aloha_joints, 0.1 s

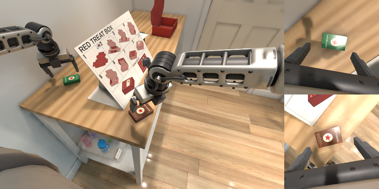R joints 93 -5 -108 83 -96 57 -145, 418 149 91, 18 26 -95, 84 -55 1, 110. L joints 72 78 -84 73 -99 67 -138, 442 588 80, 17 15 -97, 70 -71 1, 105. Torso joints 463. Base. Head 24 47. Camera 113 33 486, 62 28 -73, 41 -91 0
[1.257, 1.362, -1.464, 1.271, -1.720, 1.176, -2.410, 0.95, 1.623, -0.084, -1.886, 1.451, -1.672, 0.991, -2.538, 1.00, 0.463, 0.000, 0.000, 0.000, 0.418, 0.822]

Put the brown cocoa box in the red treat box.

[1.269, 1.271, -1.455, 1.128, -1.729, 1.202, -2.413, 0.95, 1.583, -0.143, -1.890, 1.357, -1.670, 0.973, -2.599, 1.00, 0.463, 0.000, 0.000, 0.000, 0.417, 0.822]
